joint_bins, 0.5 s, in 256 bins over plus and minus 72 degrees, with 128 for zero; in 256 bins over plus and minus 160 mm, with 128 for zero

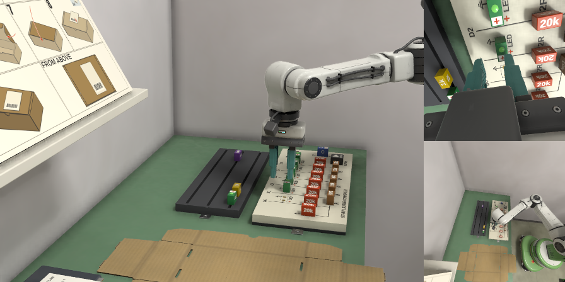R joints 73 87 -96 116 84 -86 134, 783 -190 49, 0 0 -100, -100 0 0, 29. Torso joints 362. Base. Camera 615 1076 530, 25 -92 -30, -97 -26 0

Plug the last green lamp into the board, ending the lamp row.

101 129 130 105 131 129 132 78 127 128 128 128
